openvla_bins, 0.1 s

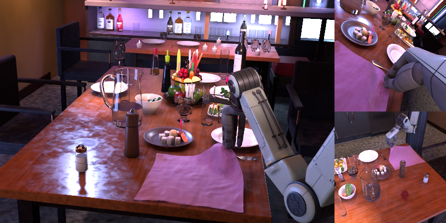R 190 95 1344, -4 94 34, 10 -34 94, 0, tips 19 48 150, 27 62 151, 5 57 149, -16 58 146. Camera 639, 4 -94 -34

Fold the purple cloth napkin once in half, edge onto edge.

121 116 121 128 126 126 1 128 128 128 128 128 128 128 128 128 128 128 128
